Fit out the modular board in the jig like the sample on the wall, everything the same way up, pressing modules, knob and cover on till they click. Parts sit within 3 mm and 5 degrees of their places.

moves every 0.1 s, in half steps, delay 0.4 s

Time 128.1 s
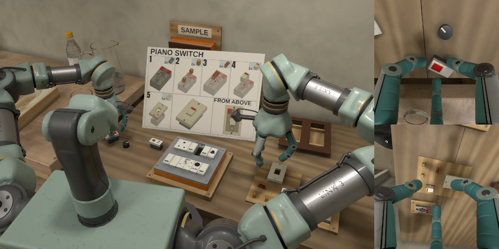C536 R550644407501600500569500572056t500464646i531518647m469518646e593592352 L429669471500600500508500400035t500525646i522487647m478487647e370601433

Lt500490496i488507494m512507494
Lt500487494i483510491m517510491
hold
Li485508492
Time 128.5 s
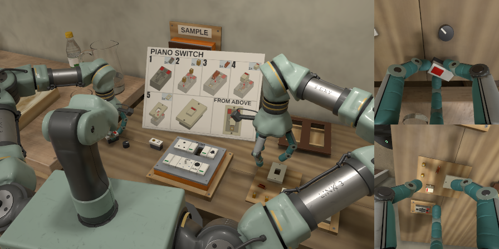C536 R550644407501600500569500572056t500464646i531518647m469518646e593592352 L429671471499600500507500400024t500521646i517490645m483490645e370601433

Li486508492
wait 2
L499484498
L502468496
L514440492500496500500
L530418484502492499500
L561408474502486499500
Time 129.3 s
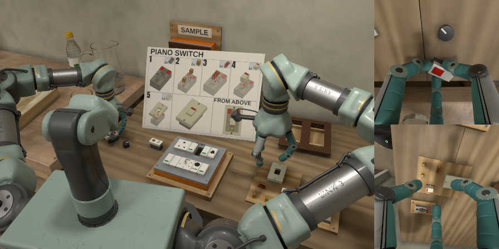C536 R550644407501600500569500572056t500464646i531518647m469518646e593592352 L429671471499600500508500400021t500519646i515491645m484490645e371601433

L592412462503478498500
L618430450503474498500
L630448445505472497500
L636468441505470497500
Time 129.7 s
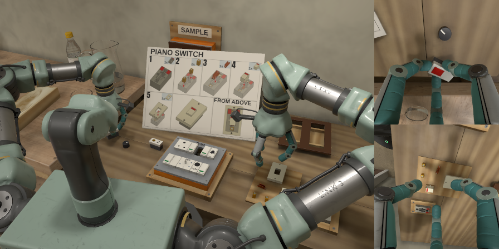C536 R550644407501600500569500572056t500464646i531518647m469518646e593592352 L431663471500600500509500400021t500519646i515491645m484490645e372597432

L640480441504470495500
L640490441504470495500
L640494441504470495500
L640496441504470495500
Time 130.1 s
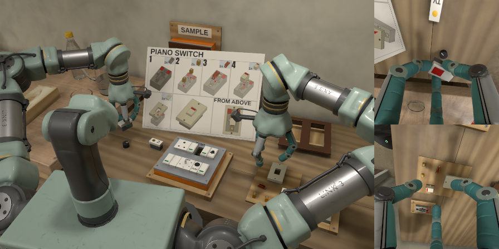C536 R550644407501600500569500572056t500464646i531518647m469518646e593592352 L451650463500600503524503403021t500519646i515491645m484490645e387588433

L640498441504472495500
L635498444503474493500
L626502445503476493500
L604510454504482495500m515510491
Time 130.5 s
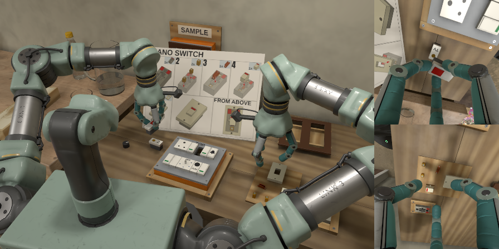C536 R550644407501600500569500572056t500464646i531518647m469518646e593592352 L474649453502600506541505409021t500519646i515491645m484490645e407587435

L579522465502488496500
L548528479
L521528489
hold
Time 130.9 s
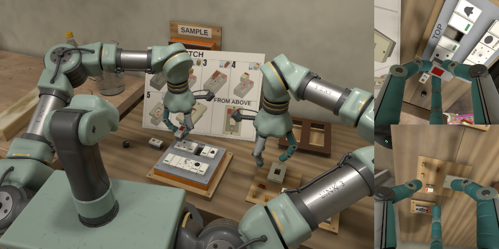C536 R550644407500600500570500572056t500464646i531518647m469518646e593592352 L494649445503600508553505415021t500519646i515491645m484490645e422587433

hold
hold
hold
L499504498
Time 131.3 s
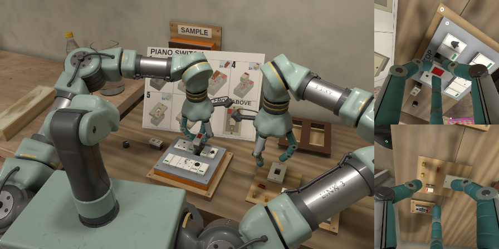C536 R550644407500600500569500572056t500464646i531518647m469518646e592592352 L505653441504600509557505418021t500519646i515491645m484491645e432590432

L497512499499500498500
L497516499
L496516498
L496514498
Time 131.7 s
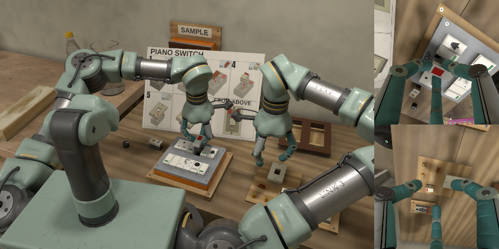C536 R550644407500600500569500572056t500464646i531518647m469518646e592592352 L505654441504600509557505418021t500519646i515491645m484491645e432590432

L497514495
L499512494498498501500
L499510494497500502500
L499508498490500504500
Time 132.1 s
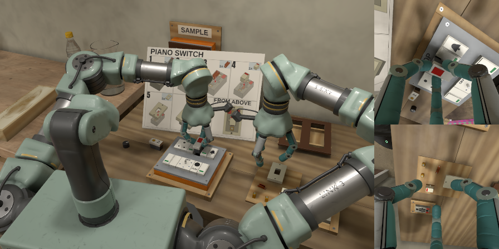C536 R550644407500600500569500572056t500464646i531518647m469518646e593592352 L505657441505600508557504418021t500519646i515491645m484491645e432592434

L499508503485500507500
L500506504483500506500
L500504504487500506500
L499502503492500503500i486507493m515511491
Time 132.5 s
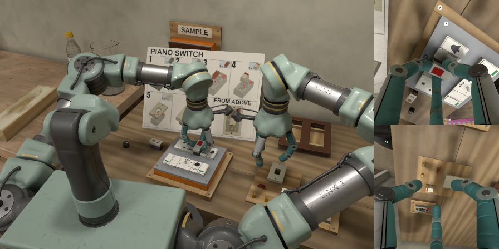C536 R550644407500600500569500572056t500464646i531518647m469518646e593592352 L505659440504600506557503418021t500519646i515491645m484491645e433594434

hold
hold
hold
Lt500494497i493504497m508506496
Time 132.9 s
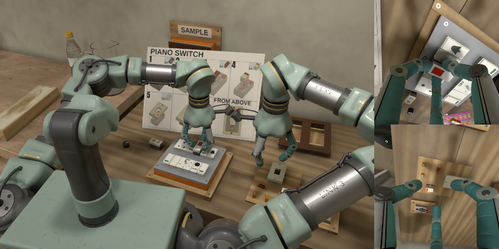C536 R550644407501600500569500572056t500464646i531518647m469518646e592592352 L505660441500600498557498418021t500519646i515491645m484491645e435596434

Lt500499500i499500500m501500500
Lt500502500i501499500m499499500
Lt500503500i502499500m498498500
Lt500504500i503498499m497498500
Lt500508501i507496500m493496501
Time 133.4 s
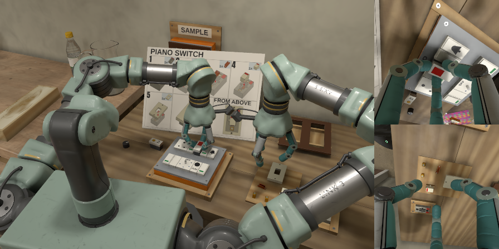C536 R550644407500600500569500572056t500464646i531518647m469518646e592592352 L505660441500600497557498418021t500520646i515491645m484491645e435596434

Lt500509501m491495501
Lt500510501i506497501m489495502
Lt500509501m490495502
Lt500507501i502499501m491496502
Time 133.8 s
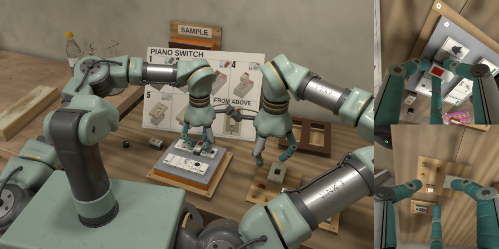C536 R550644407500600500570500572056t500464646i531518647m469518646e593592352 L506660441500600498557498418026t500522645i518489645m483489645e436596434

Lm492496503
Lt500503501m492497502
Lt500501501m492497503
Lt500500501
